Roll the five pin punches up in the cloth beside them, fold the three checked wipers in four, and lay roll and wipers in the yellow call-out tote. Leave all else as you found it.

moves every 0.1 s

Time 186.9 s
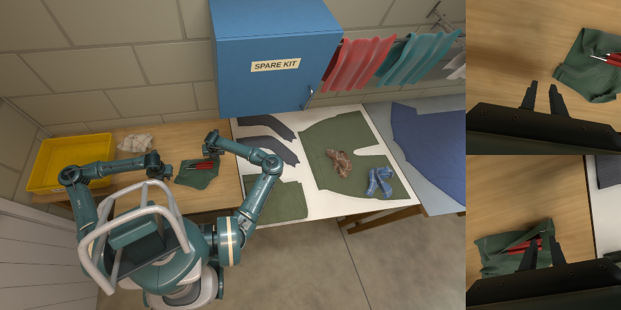C560 R477758387499599510600500509023e541692342 L419754355500600506600500509020e346698332

R483507482493500499497 L517521507496500500488e517507511
R483507482494500500500 L518520508497500499500
R484507484495500500500e488499506 L516520507497500499500
R490510490496500499500 L510517504
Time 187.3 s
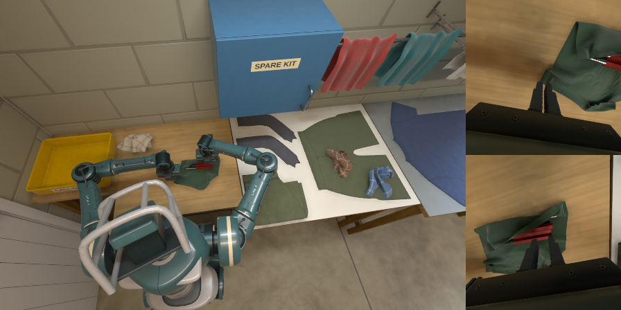C560 R469761379500600501600500509020e536692345 L426764358500600500600500509006e354702336

R496512497 L503514502
R500514500 L500513500500500500500
R500513500 L500511500
R500510500 L500509500
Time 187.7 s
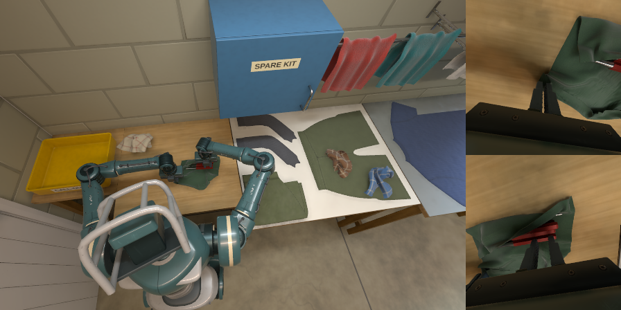C560 R468767378500600500600500509020e534695346 L427769358500600500600500509006e355705337

R500506500 L500507500
R500505500 L500505500
R500504500 L500504500
L500503500
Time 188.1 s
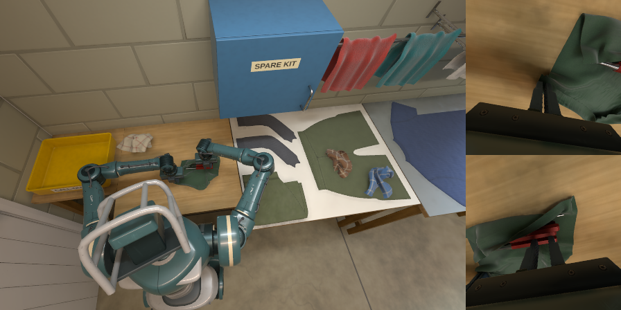C560 R468769378500600500600500509020e534696347 L427772358500600500600500509006e355706337

R500501500
hold
hold
L499502495
L498502490
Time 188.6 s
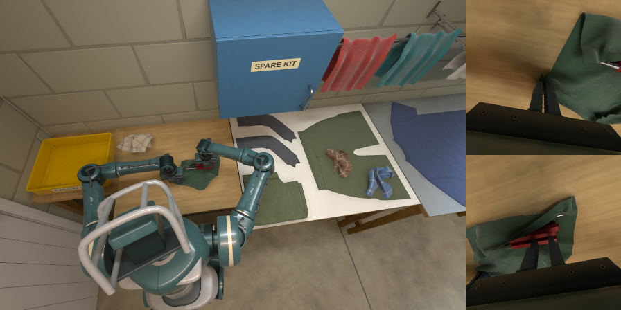C560 R468769378500600500600500509020e534696347 L427772357500600500600500509006e355707336

L497502487
L497502487
L497502488
L498502487
